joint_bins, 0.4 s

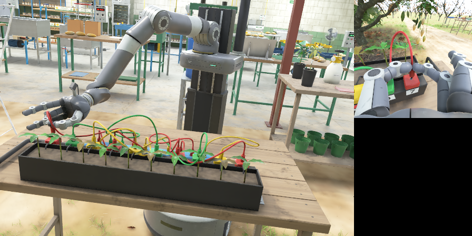R joints 15 76 -13 72 -11 -62 133, 909 -238 153, 98 3 -21, 3 -100 0, 0, tips 0 -15 158, 30 95 176, 0 8 160, -30 95 176. Torso joints 874. Base. Camera 1640 534 572, -87 -36 -34, -41 91 9

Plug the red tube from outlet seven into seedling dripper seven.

128 133 129 122 129 130 127 1 128 128 128 128 128 128 128 128 128 128 128 128 128 128 128 128
